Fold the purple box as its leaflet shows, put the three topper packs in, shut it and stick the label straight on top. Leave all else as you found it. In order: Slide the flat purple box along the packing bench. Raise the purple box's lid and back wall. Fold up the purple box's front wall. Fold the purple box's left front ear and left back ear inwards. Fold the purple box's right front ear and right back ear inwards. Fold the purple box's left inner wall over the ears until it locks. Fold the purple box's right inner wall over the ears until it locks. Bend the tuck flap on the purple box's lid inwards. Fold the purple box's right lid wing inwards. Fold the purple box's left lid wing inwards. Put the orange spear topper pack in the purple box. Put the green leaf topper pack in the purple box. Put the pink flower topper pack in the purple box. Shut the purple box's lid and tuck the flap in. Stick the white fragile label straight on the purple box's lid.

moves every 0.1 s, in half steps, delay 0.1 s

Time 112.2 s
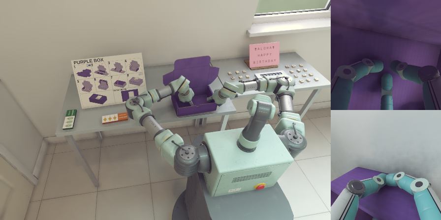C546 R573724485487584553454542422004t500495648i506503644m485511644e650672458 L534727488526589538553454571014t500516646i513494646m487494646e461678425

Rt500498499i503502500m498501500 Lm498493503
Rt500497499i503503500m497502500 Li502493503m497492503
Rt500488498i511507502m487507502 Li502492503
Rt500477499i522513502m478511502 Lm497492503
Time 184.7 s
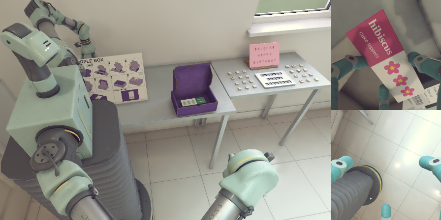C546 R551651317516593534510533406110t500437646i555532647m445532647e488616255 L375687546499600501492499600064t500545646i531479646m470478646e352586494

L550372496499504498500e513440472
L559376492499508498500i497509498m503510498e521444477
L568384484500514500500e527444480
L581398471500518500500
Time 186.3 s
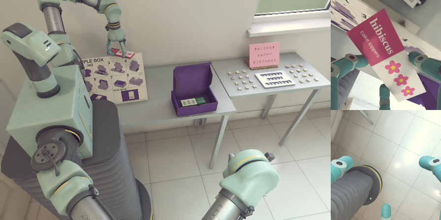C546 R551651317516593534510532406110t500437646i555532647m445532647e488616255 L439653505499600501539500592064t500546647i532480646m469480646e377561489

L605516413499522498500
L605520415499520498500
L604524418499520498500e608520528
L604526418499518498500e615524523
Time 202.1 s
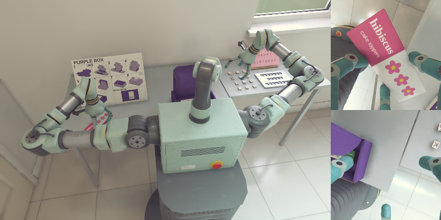C546 R600676500469593521595533497110t500437646i555532647m445532647e653641429 L412700419500600501414500551064t500546647i531480646m469480646e382664356

L516502499499528503500e493456504
L557490544499552503500e481378562
L581484569499564503500e485328598
L593482573501564502500e506300615
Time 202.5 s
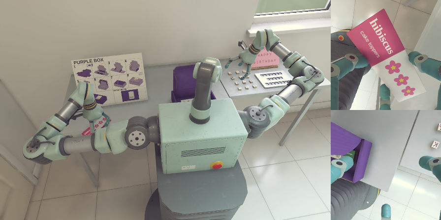C546 R601676500469593521595533497110t500437646i555532647m445532647e653641429 L414701419499600500423499564064t500546647i531480646m469480646e381651361

L601484575502564499500
L609486572502562499500
L613486572502560499500
L617488567504554500500
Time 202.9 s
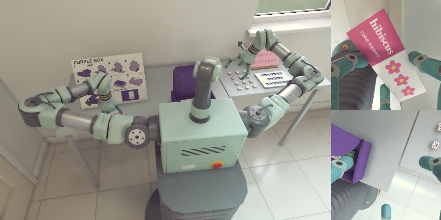C546 R601676500469593521595533497110t500437646i555532647m445532647e653640429 L431699432498600501451498587064t500546647i531480646m469480646e387622384

L620490563504546500500
L623492554504536500500e579454633
L628494546504526500500e583466628
L631500537
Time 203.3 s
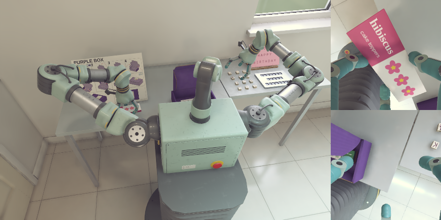C546 R601676500469593521595533497110t500437646i555532647m445532647e654641429 L451697442497600503475497597064t500546647i531480646m469480646e400611406

L633504528506508498500
L626510521506502498500
L614510514509502499500e589504593
L601512509e563548586
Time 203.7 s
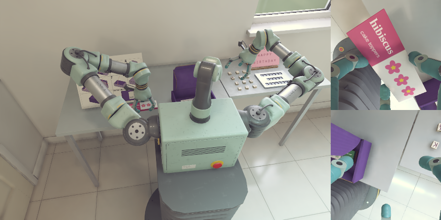C546 R601676500469593521594533497110t500437646i555532647m445532647e654640429 L475699448497600506480493598064t500546647i531480646m469480646e417608425

L570508505504500500500e534562564
Le511552536
hold
L498496497502500499500
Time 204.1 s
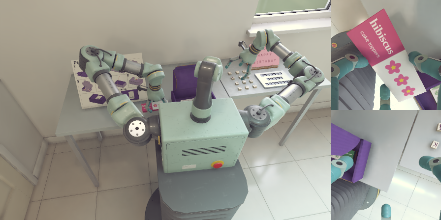C546 R601676500469593521594533497110t500437646i555532647m445532647e654641429 L484700449497600508480492598064t500546647i531480646m469480646e421616433

L498496497
L493496497
L457498489499490498500
L413498480495478496500e429494434
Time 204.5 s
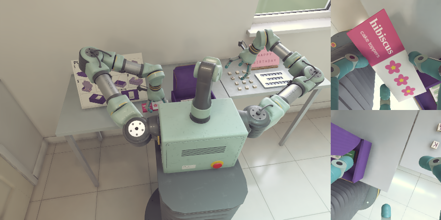C546 R601676500469593521594533497110t500437646i555532647m445532647e654641429 L483700449497600508480491598064t500546647i531480646m469480646e420616432

L375496469492468495500e400496400
L360496464492464495500e402488385
L360496460491464497500
L361496462492462498500
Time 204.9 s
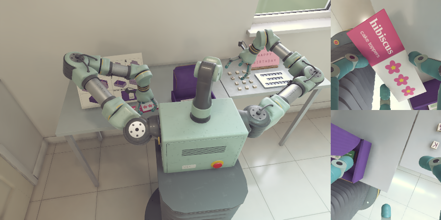C546 R601676500469593521594533497110t500437646i555532647m445532647e654640429 L461700444499600504460496592064t500546647i531480646m469480646e402615413

L364496459493460500500
L363496458496456500500
L364498452498454501500
L367502446498452501500e439582361
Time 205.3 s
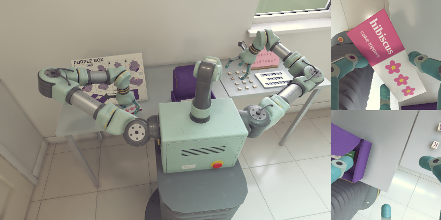C546 R601676500469593521594533497110t500437646i555532647m445532647e654640429 L441700438500600500442500581064t500546647i531480646m469480646e388621390

L374508434498452501500
L381516422498452501500
L392524410499454503500
L405532402499454503500e503706369
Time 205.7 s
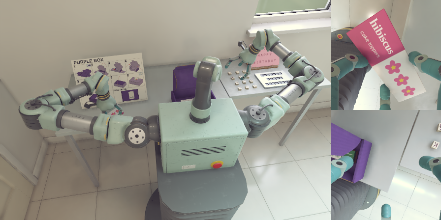C546 R601676500469593521594533497110t500437646i555532647m445532647e654640429 L420701427501600500422501562064t500546647i531480646m469480646e381645364

L417538394499454503500e526682374
L422542386498454501500e539618370
L427544380497454502500e547576362
L431544378498456504500
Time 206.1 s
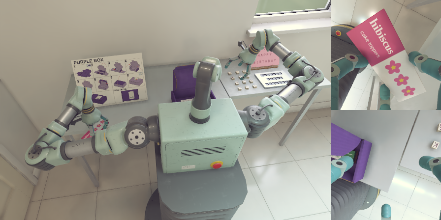C546 R601676500469593521594533497110t500437646i555532647m445532647e653641429 L406709410502600501409501540064t500546647i531480646m469480646e386671342

L437544377498456504500
L444544384498460504500
L472526449499480503500
L507506533499506503500
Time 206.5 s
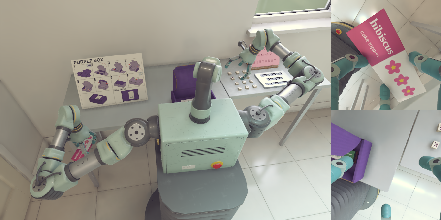C546 R601676500469593521594533497110t500437646i555532647m445532647e653641429 L395717390501600500401501517064t500546647i531480646m469480646e397678322

L537488605499526503500e443486611
L552482628498534501500e435472642
L556478623498536501500
L559478610500536500500
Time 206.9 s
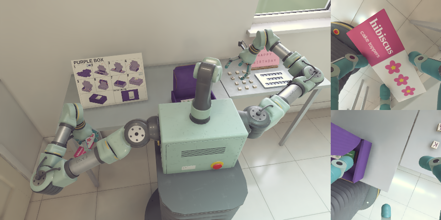C546 R600676500469593521595532497110t500437646i555532647m445532647e653641430 L402716408500600499405500532064t500546647i531480646m469480646e387675342

L552480588501530502500
L541484559502520499500
L528488536502514499500
L522490526502510499500
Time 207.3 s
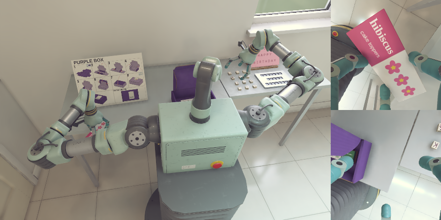C546 R601676500469593521595533497110t500437646i555532647m445532647e653640429 L409714420499600499411500545064t500546647i531480646m469480646e382665357

L519492521502510499500e492462532
L521492522502510499500e494468535
L520492520502510499500e496482531
L519492519500510500500e500498536
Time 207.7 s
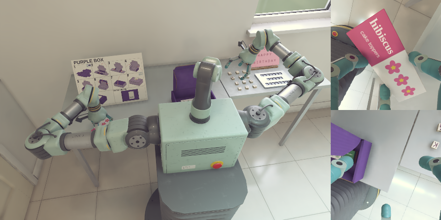C546 R601676500469593521595533497110t500437646i555532647m445532647e653641429 L413713424500600499413500550064t500546647i531480646m469480646e381659362

L517492520500508500500
L528492525500512500500
L548488533502520499500
L563484542502528499500
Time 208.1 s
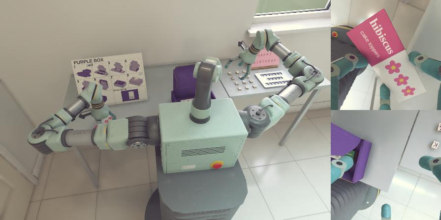C546 R601676500469593521595533497110t500437646i555532647m445532647e653641429 L416712428499600499417500555064t500546647i531480646m469480646e382664370

L583480547502534499500
L603476548500540500500
L622474545503544501500
L633472543504546502500
